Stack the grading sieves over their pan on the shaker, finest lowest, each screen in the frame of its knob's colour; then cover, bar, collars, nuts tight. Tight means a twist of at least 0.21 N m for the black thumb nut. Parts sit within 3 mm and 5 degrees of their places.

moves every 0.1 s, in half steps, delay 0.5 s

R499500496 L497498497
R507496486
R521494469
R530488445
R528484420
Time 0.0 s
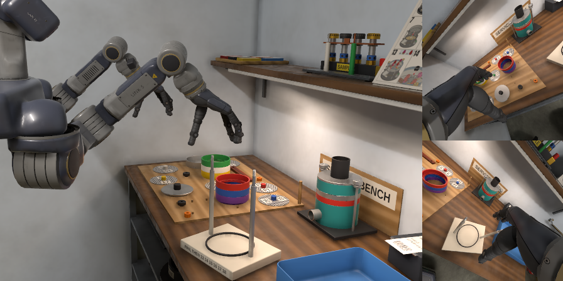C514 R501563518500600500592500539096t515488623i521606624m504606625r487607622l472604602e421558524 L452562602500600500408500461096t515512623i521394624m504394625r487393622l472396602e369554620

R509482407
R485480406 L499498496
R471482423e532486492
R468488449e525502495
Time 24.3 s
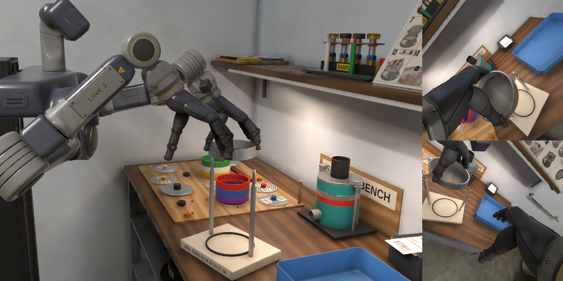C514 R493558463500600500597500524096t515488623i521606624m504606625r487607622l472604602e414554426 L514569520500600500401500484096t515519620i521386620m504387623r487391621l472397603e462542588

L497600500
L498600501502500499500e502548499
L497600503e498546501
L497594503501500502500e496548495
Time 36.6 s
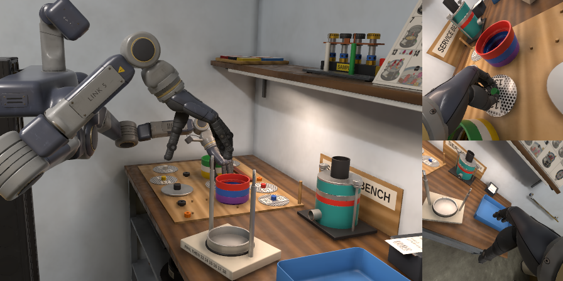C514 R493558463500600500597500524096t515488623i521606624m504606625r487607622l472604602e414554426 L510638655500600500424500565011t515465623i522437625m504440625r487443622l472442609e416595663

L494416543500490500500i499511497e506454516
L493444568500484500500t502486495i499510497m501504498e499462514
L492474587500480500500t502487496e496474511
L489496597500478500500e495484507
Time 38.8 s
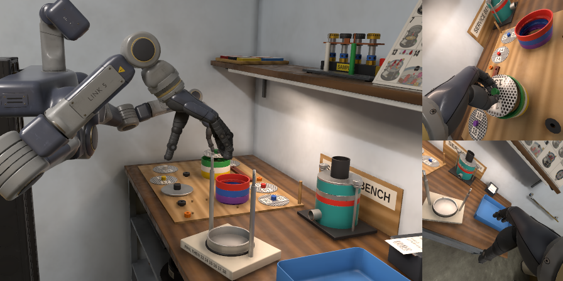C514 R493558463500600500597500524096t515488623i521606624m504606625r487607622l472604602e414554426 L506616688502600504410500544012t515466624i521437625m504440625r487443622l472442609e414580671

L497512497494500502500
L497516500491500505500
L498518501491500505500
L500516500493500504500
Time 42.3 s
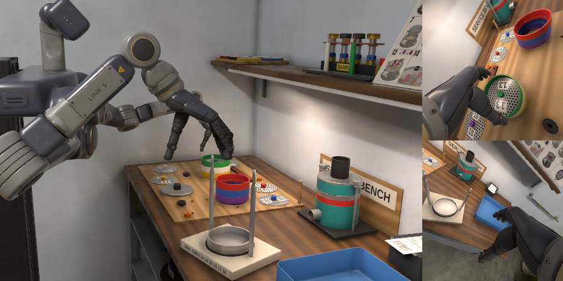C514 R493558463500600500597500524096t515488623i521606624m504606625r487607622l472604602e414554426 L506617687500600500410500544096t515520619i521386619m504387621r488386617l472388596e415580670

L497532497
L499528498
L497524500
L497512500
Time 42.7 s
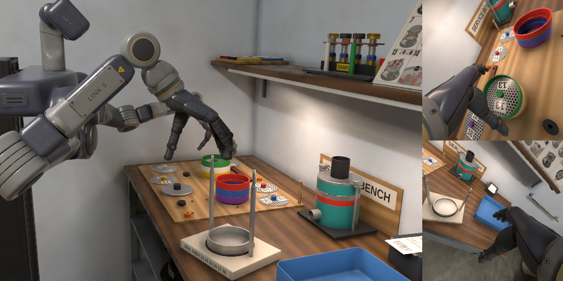C514 R493558463500600500597500524096t515488623i521606624m504606625r487607622l472604602e414554426 L506619687500600500410500543096t515530613i521377613m504377614r488376611l471380589e415580670

L497504500
hold
hold
hold
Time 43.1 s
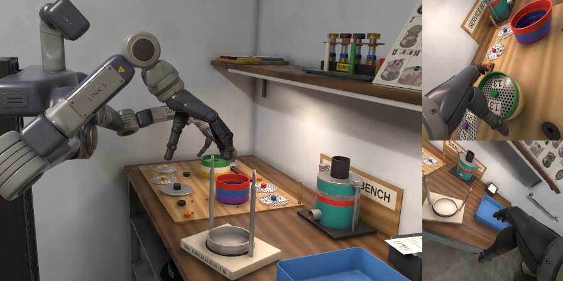C514 R493558463500600500597500524096t515488623i521606624m504606625r487607622l472604602e414554426 L507626686500600500410500544096t515530612i521377612m504376614r488375611l471380589e415584669

Lt500493504i500507505m500508506r500510507l501505505
Lt500488508i500510508m500512509r500514509l501508508
Lt500489507i500510508m500512508r500514508l501508508
Lt500500501i500509506m500506503r500506503l500510508
Lt500500498i500505501m500502499r500501500l500505504
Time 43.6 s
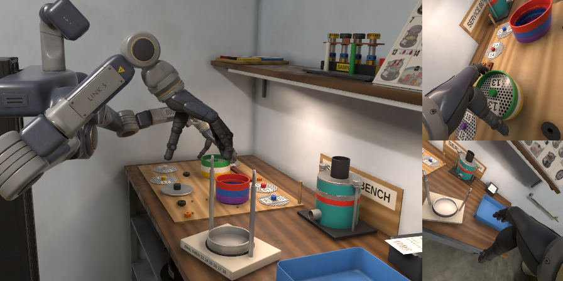C514 R493558463500600500597500524096t515488623i521606624m504606625r487607622l472604602e414554426 L506627686500600500410500544096t515530612i521377612m504376614r488375611l471380589e415585669

Lt500486504i500510502m500503499r500502501
Lt501472508i500513503m500506500r500503501
Lt501470509i499514504m500508502r500504501
Lt501470507i499517505m500512503r500505502l500502502
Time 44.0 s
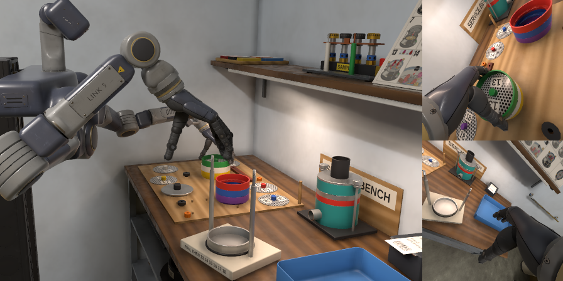C514 R493558463500600500597500524096t515488623i521606624m504606625r487607622l472604602e414554426 L507627686500600500410500544096t515525617i521384619m504386622r488389620l472390598e415585669

Lt500470507i499518506m500513504l500503502
L499500498m501513503
L499498498t498471506r501506502
L497496500
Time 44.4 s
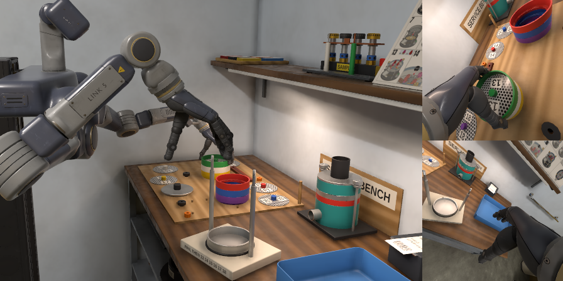C514 R493558463500600500597500524096t515488623i521606624m504606625r487607622l472604602e414554426 L506627686500600500410500543096t516520618i521387619m504387621r488390620l472392600e415585669

L497490500
L499474498t497471506r501507502
L502460496
L512458483499504498500
L528462464500506500500e524474498
L544468443500510500500
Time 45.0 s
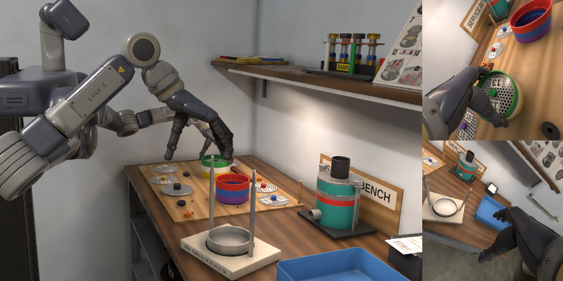C514 R493558463500600500597500524096t515488623i521606624m504606625r487607622l472604602e414554426 L506626686500600500410500544096t516520619i521387620m504387622r487390620l472395602e415584669

L556468426500512500500t496472505r501508502
L559470418500512500500
L555468416500510500500
L551468414500508500500e549476475
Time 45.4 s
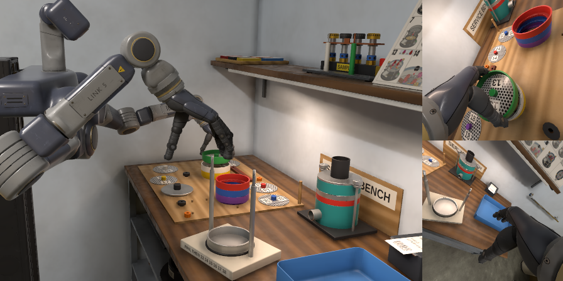C514 R492557464500600500597500524096t515488623i521606624m504606625r487607622l472604602e414554426 L508619684500600500411500545096t516520619i521386620m504387622r488390620l472395602e418580669

L550466412499508498500e548472473
L546466411499506498500
L543466410502504499500t495473505m502514503
L539466409502504499500
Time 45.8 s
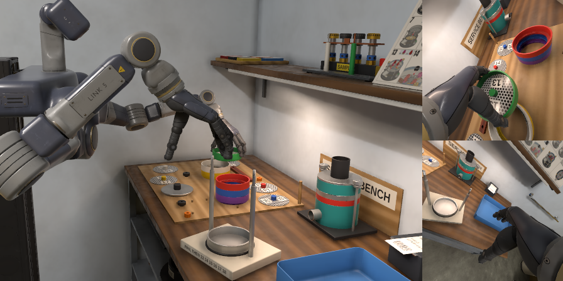C514 R493558463500600500597500524096t515488623i521606624m504606625r487607622l472604602e414554426 L520613670500600500414500552096t516519619i521386620m504387622r488390620l472395602e426577666

L533466408
L529466406
L525464404499496498500e533476468
L518464402499494498500e531474469
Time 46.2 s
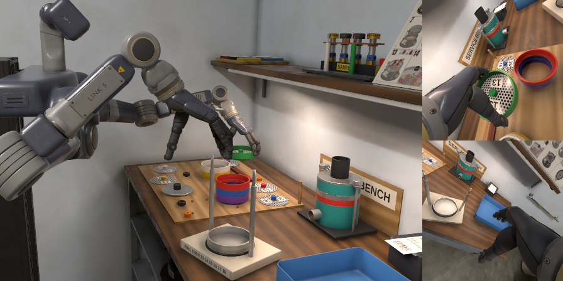C514 R493558463500600500597500524096t515488623i521606624m504606625r487607622l472604602e414554426 L531606651500600500417500556096t516519620i521386619m504387622r488390620l472395602e437572660

L514464403500494500500e530474465
L508464403500492500500
L502462402499488498500t496474505r501510503
L497464402499486498500
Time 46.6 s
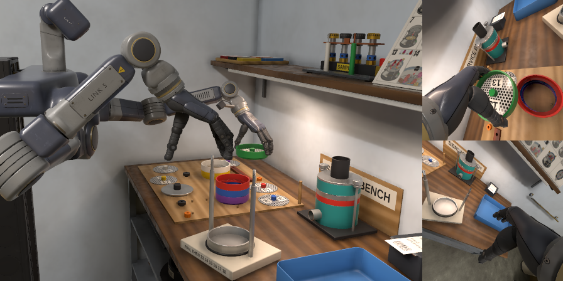C514 R493558463500600500597500524096t515488623i521606624m504606625r487607622l472604602e414554426 L541598627500600500418500558096t515519620i522386619m504386622r488390620l472395602e447567651

L494464401500486500500
L487464402500484500500e524470457
L482464403499482498500e519464461
L478464404499480498500
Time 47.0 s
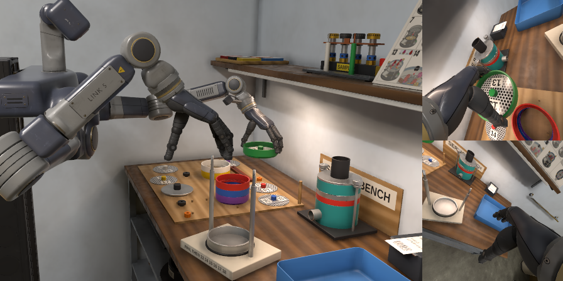C514 R493558463500600500597500524096t515488623i521606624m504606625r487607622l472604602e414554426 L544591605500600500415500552096t515519620i522386619m504386622r488390620l472395602e453562643

L474464405500478500500
L467466406500476500500
L462466407500474500500
L459466409500472500500t496474505i498519506m501513502r501511503e511462434
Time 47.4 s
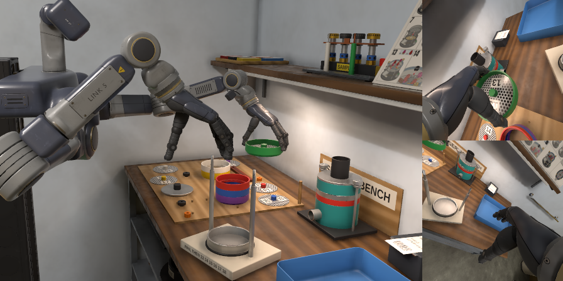C514 R493558463500600500597500524096t515488623i521606624m504606625r487607622l472604602e414554426 L543584586500600500410500544096t515519619i522386620m504387622r488390620l472395602e457558637

L456466409500472500500e507458427
L453468412500470500500e504464419
L450474414498470501500e500472415
L450490420500472500500
